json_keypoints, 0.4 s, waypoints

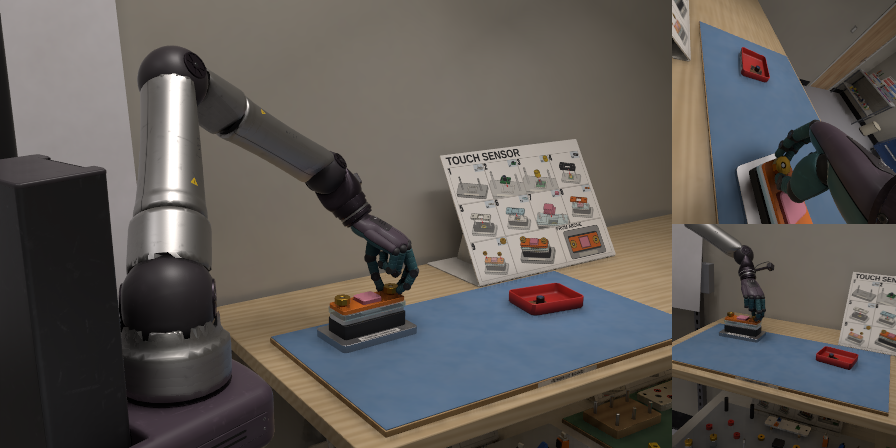R 598 80 96, 1 0 -100, 45 -89 0, 19, tips 9 31 123, 24 63 125, 6 66 125, -10 43 56, -22 42 51. Base. Camera -451 -729 571, 72 64 -26, 66 -75 -1
{"arm": {"points": [596.7, 80.0, 216.4, 589.0, 97.7, 96.4, 606.6, 63.0, 96.4], "thumb": [9.5, 30.8, 123.2], "index": [24.1, 62.9, 124.8], "middle": [6.4, 66.4, 125.2], "ring": [-10.0, 42.6, 56.1], "little": [-21.7, 41.7, 51.0]}, "base": [0.0, 0.0, 0.000]}

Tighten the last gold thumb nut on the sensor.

{"arm": {"points": [596.3, 80.1, 216.5, 594.2, 92.2, 96.5, 600.6, 68.3, 96.5], "thumb": [19.5, 52.8, 115.2], "index": [21.9, 52.1, 121.1], "middle": [5.3, 52.0, 119.1], "ring": [-9.5, 41.5, 56.9], "little": [-21.0, 40.8, 52.0]}, "base": [0.4, 0.6, 0.000]}
